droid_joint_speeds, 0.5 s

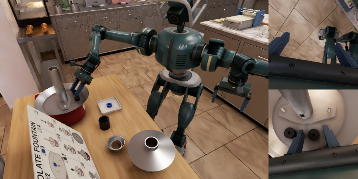R joints 115 63 -120 107 -124 58 71, 576 -358 125, 68 -18 -71, -25 -97 0, 46. L joints 147 93 -124 133 -76 108 -137, 279 359 151, 0 0 -100, 0 -100 0, 110. Torso joints 292. Base. Camera 1003 349 668, -66 -47 -58, -56 83 -2

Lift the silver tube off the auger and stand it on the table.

[0.09, -0.08, 0.09, 0.06, 0.01, 0.28, 0.19, 0.48, 0.00, 0.00, 0.00, 0.00, 0.00, 0.00, 0.00, 0.00, 0.000, 0.000, 0.000, 0.000]
